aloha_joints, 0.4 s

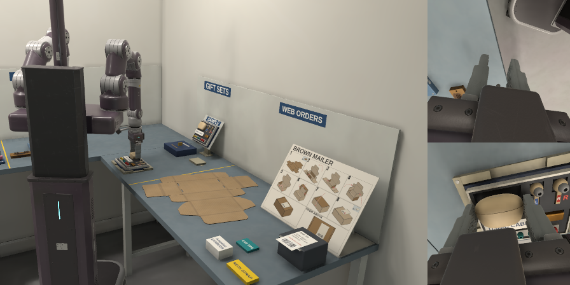R joints 13 17 82 80 14 1 35, 292 -240 53, 0 1 -100, -87 -49 0, 68. L joints -14 36 19 133 0 -9 -69, 291 129 146, 0 0 -100, -99 -10 0, 30. Torso joints 831. Base. Camera -1693 -569 742, 95 -4 -29, -3 -100 4
[-0.252, 0.636, 0.336, 2.324, -0.004, -0.151, -1.209, 0.32, 0.219, 0.305, 1.423, 1.401, 0.236, 0.017, 0.609, 0.73, 0.831, 0.000, 0.000, 0.000]

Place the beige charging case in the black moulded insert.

[-0.253, 0.636, 0.336, 2.324, -0.004, -0.152, -1.209, 0.32, 0.219, 0.342, 1.459, 1.330, 0.239, 0.017, 0.597, 0.65, 0.831, 0.000, 0.000, 0.000]
